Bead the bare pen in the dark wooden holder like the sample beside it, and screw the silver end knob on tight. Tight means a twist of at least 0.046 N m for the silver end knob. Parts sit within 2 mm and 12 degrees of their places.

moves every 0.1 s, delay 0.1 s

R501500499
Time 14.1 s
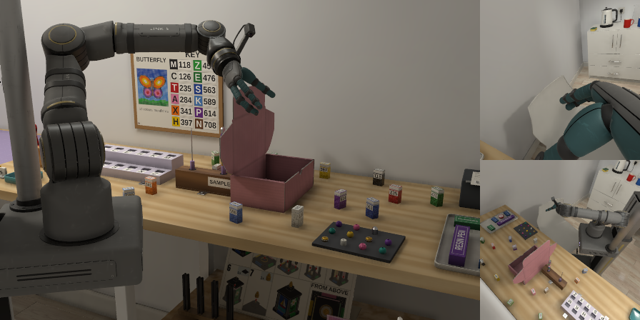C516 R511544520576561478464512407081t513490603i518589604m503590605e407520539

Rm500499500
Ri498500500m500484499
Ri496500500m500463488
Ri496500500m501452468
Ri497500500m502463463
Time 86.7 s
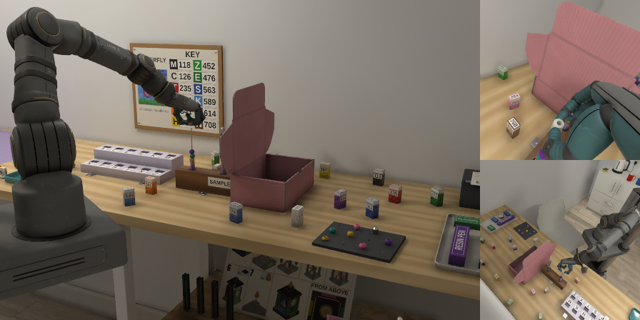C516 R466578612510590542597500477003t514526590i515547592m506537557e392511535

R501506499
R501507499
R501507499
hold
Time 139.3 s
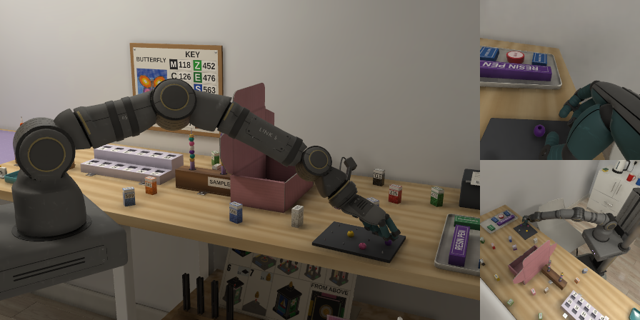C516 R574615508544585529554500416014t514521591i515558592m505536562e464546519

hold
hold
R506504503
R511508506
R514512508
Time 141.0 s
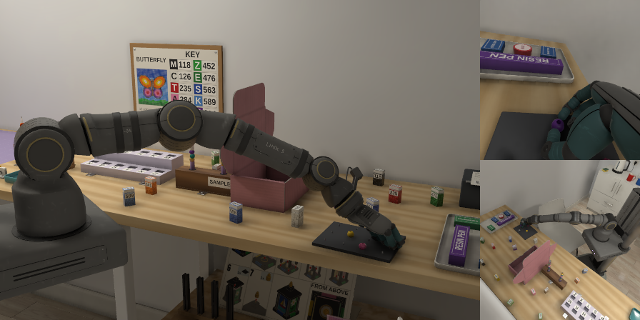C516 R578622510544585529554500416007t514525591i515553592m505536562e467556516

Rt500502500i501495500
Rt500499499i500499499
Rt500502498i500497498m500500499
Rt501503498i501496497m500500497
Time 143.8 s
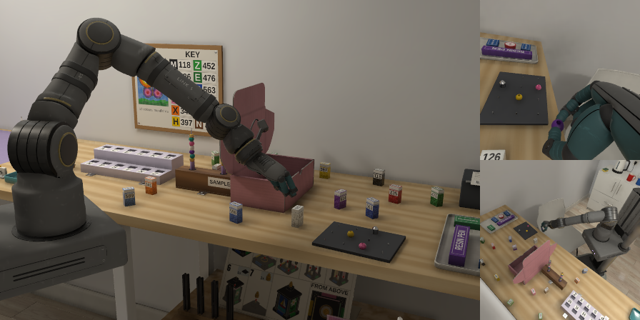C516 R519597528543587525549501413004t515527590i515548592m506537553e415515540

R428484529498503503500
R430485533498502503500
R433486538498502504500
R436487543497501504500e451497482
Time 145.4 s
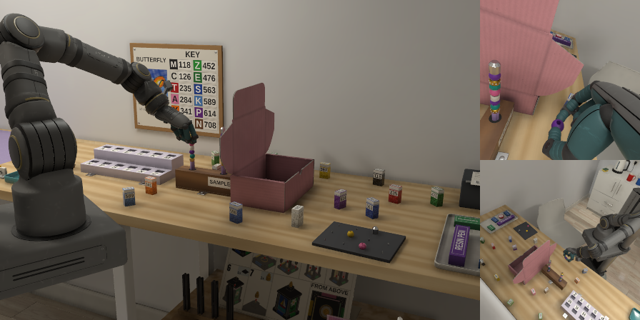C516 R466582589526591532574503433004t515527590i515548592m506537553e383514535

R501483541506473496500
R502483540506474496500
R503484539506474495500
R502487535506476496500
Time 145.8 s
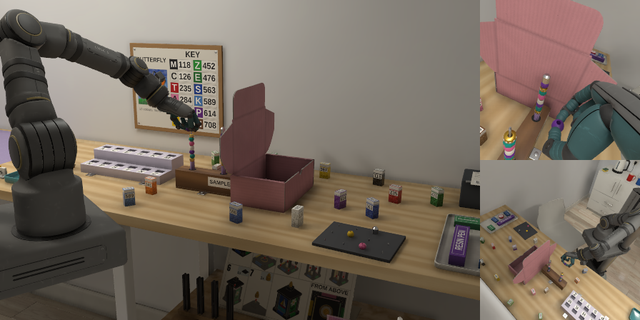C516 R465577602519588543590502456004t515527590i515548592m506537553e385512533

R502491531506479496500
R502500521504485498500
R502509513
R501511505
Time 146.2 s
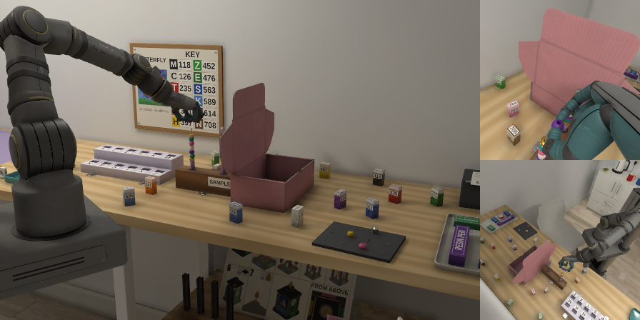C516 R466575611513585551597501474004t515527590i515548592m506537553e388511533

hold
R501504500
hold
hold
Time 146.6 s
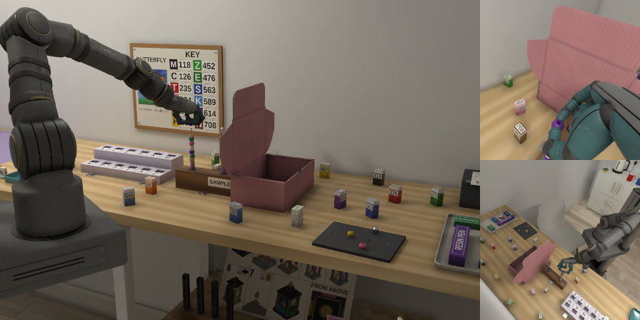C516 R466578612512585552597501477004t515527590i515548592m506537553e388512534

hold
hold
hold
R501499499
R502499499
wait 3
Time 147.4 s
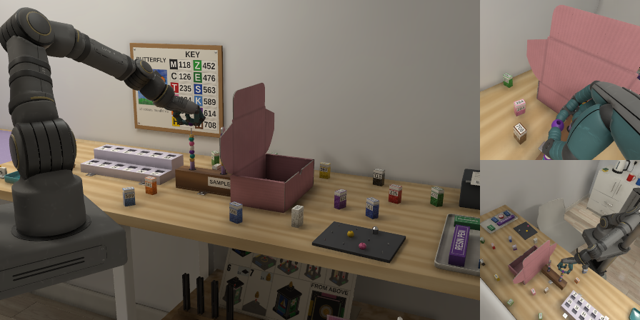C516 R466578612512585552597501477004t515527590i515548592m506537553e389512534

hold
R501501499
R501503498
R501505498
R501506499
R500506499
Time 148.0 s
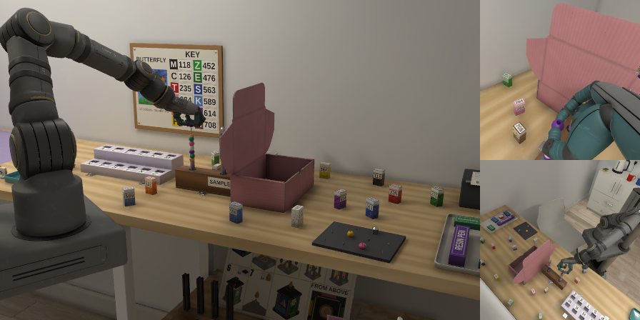C516 R466579612512585552597501477004t515527590i515548592m506537553e388512535

R501506499
R501505499
hold
hold
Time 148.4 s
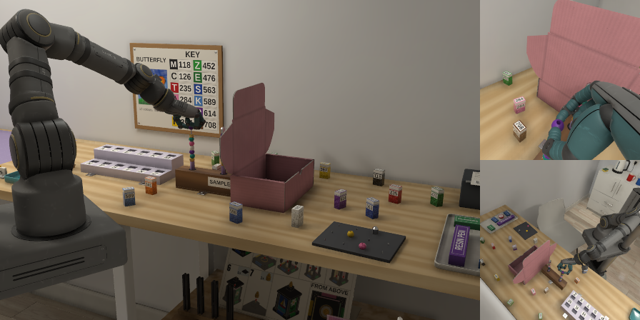C516 R466581612512585552597501477004t515527590i515548592m506537553e388513536

hold
hold
R501503500
R501506500500500499500
R501508500
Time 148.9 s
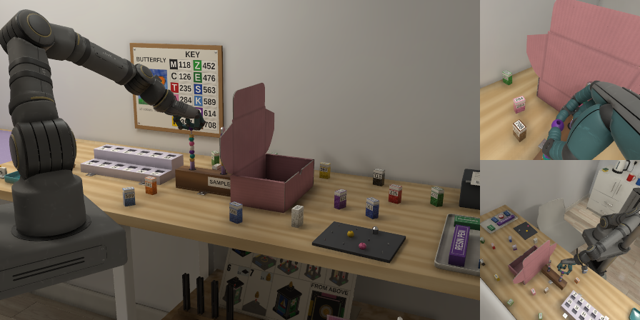C516 R466581612512585552597501477004t515527590i515548592m506537553e388513536

R500508499t501503499i501496498
R500506499t500501500i500499500
Rt500499500i500501500
Rt500499500
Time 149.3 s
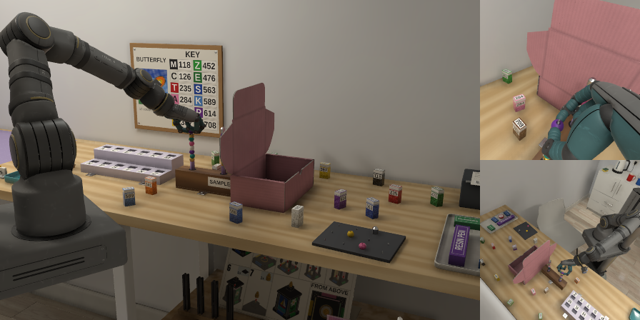C516 R466584612512585552597500477005t515526591i515549592m506537553e387514537

Rt500498500i500502500
Rt500497500i500502499
Rt499495500i499504500
Rt499497500i499505500m500500501
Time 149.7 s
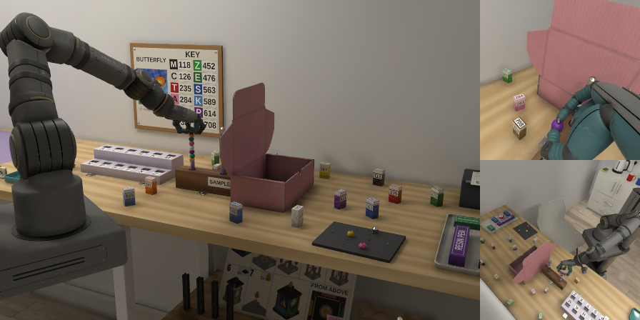C516 R466584612512585552597500477008t515523591i515551591m506537553e387514537

Rt500501500m500499505
Rt500502500m500500505
Rm500500505
Rm500500505
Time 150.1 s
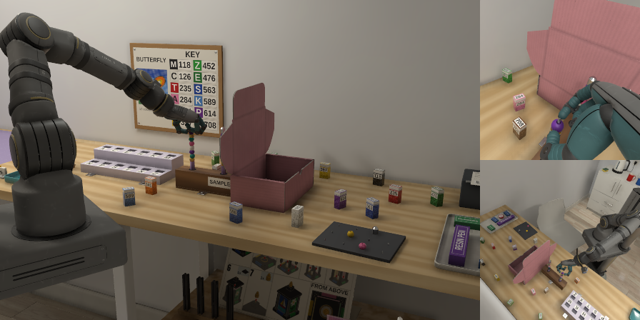C516 R466584612512585552597500477011t514523591i514555592m506537557e387514537

hold
Rm500500503
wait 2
R499492490t500498500i500503500
R497486480500501500500
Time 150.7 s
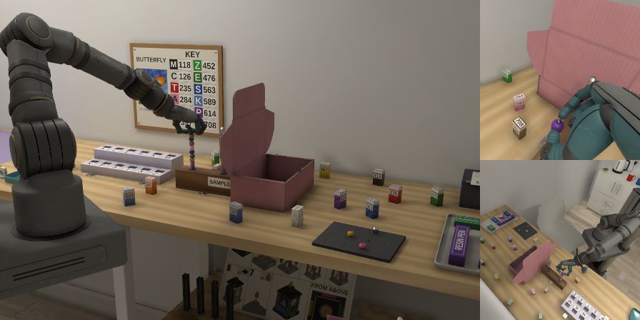C516 R466584612512585552597500477011t514523591i514556592m506537562e387514537

R496485467499506501500t500498500
R496492458498513502500
R497503455496519503500
R498511455495524504500
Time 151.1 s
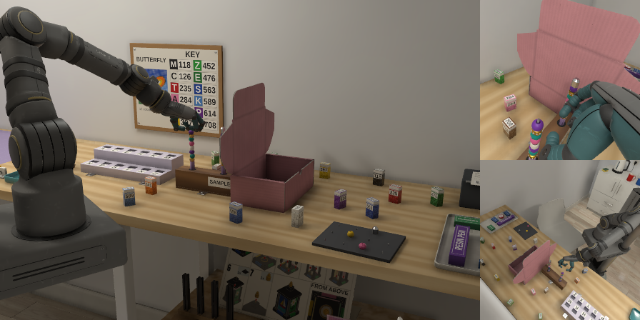C516 R465580605514585551596500473014t514521590i514558592m506537562e385511532

R499516457494526504500
R500518458494527504500
R502519457494527504500e495508507
R505519453494527504500
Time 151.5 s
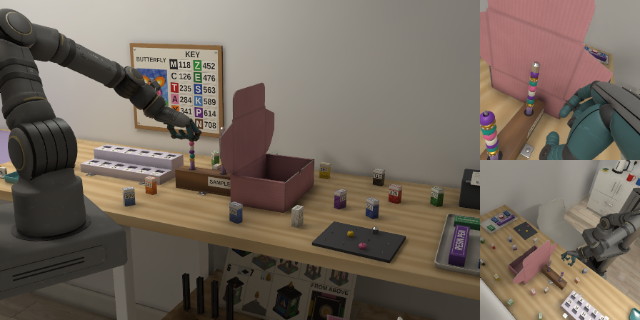C516 R464584591522588542587502450014t514521590i514558592m506537562e380512531

R512518446494527504500
R518515439495526503500
R527510435497522502500
R535505432498517500500
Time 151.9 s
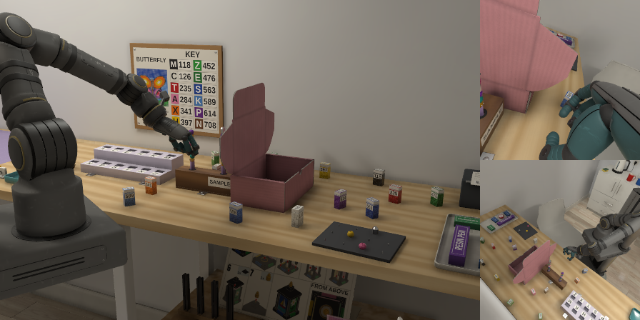C516 R466590576529591530570501428014t514521590i514558592m506537562e380514533

R542499433500511499500
R548496436501507497500
R554495440502504496500
R559497445503502496500
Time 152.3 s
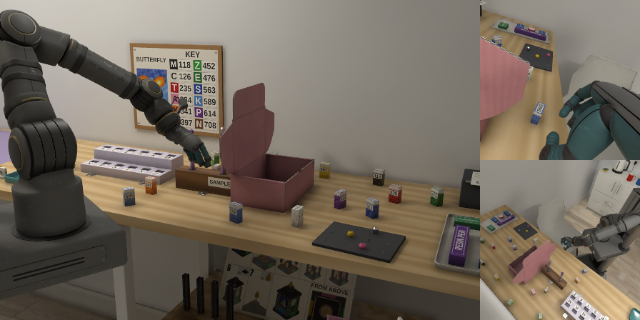C516 R479590554534591524558501418014t514521590i514558592m506537562e385512533

R564501452502500496500
R568505458503500496500
R572509465502500496500
R574512470502500496500
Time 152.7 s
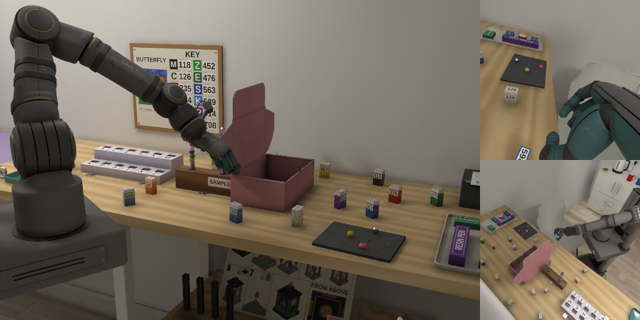C516 R498591539537589526557501418014t514521590i514558592m506537562e400511537

R576515475502500497500
R577518479502500497500
R578520482502500497500
R578521485
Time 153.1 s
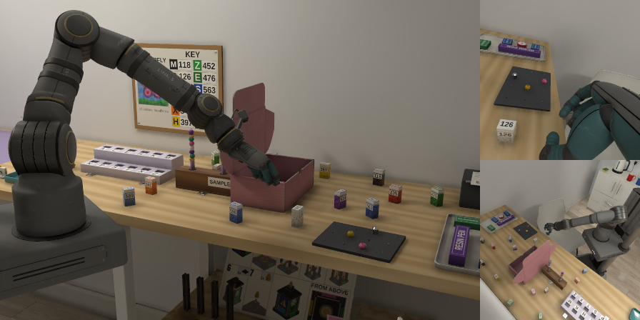C516 R518594532540588527556500417014t514521590i514558592m506537562e415514539

R578522486502500498500
R577523487502500498500
R577524487502500498500
R577524488502500497500
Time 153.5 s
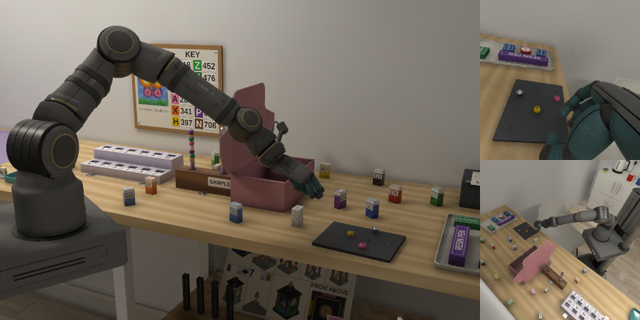C516 R544601527542587528556500417014t514521590i514558592m506537562e441525536

R574525489
R568525490502500498500
R550527493502500498500
R531527496
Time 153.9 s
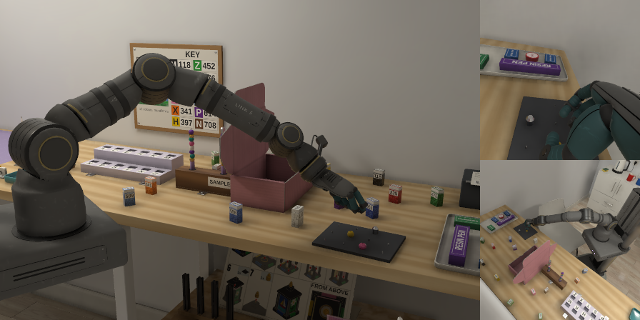C516 R563607524543586529556499417014t514521590i514558592m506537562e455537530

R514521499
hold
R502505500501500500500
hold
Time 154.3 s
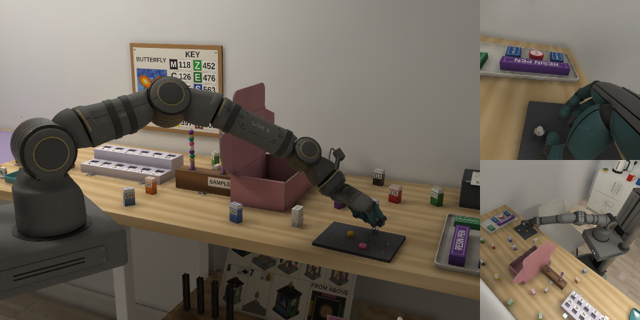C516 R571614523544585530556500417014t514521590i514558592m506537562e461547526

hold
hold
R504504505
R509508508
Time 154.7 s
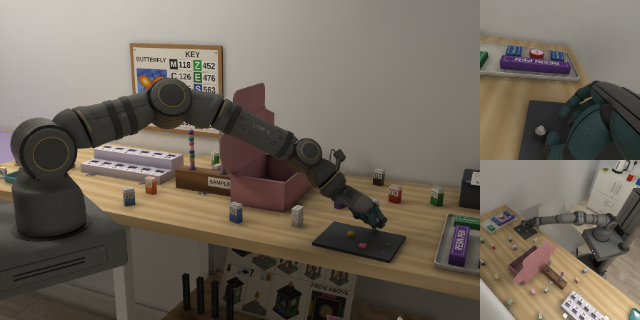C516 R571615523544585530556500417014t514521590i514558592m506537562e461547526

R512513510
R511514508
R507515506
R503513503
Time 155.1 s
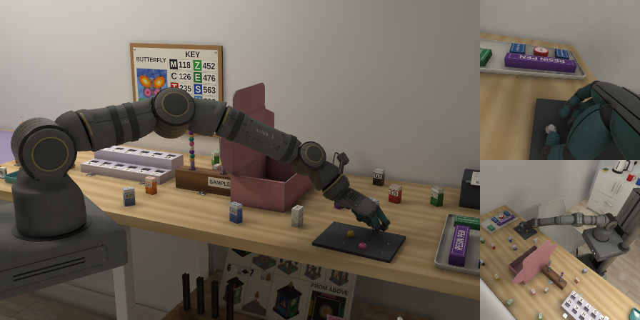C516 R574618525544585530556500417014t514521590i514558592m506537562e463553525

R501510501
hold
hold
Rt500503500i500497500
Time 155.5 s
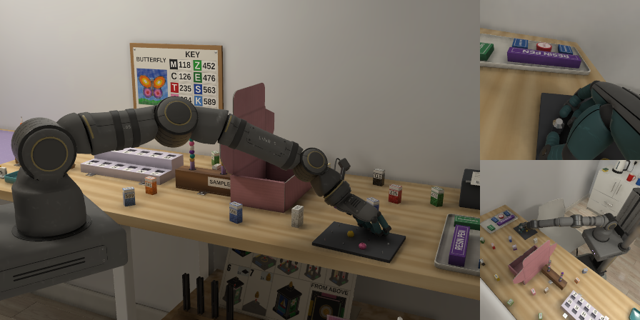C516 R575621526544585530556500417014t514521590i514558592m506537562e464556524

Rt500505500i500495500
Ri500495500
Ri501495500
Ri501495500
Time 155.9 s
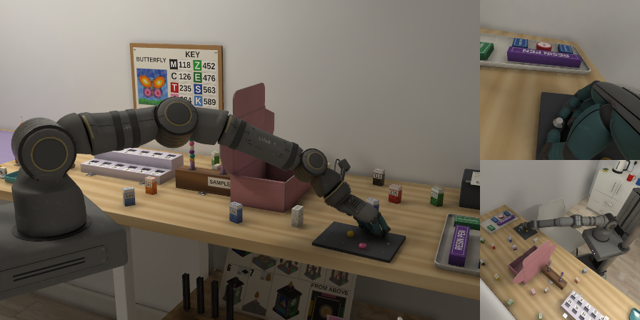C516 R575621526544585530556500417008t514525591i515554592m506537562e464556524

Ri501495500
Rt500502500i500495500
Rt501503500i500500499
Rt500500499i500498498
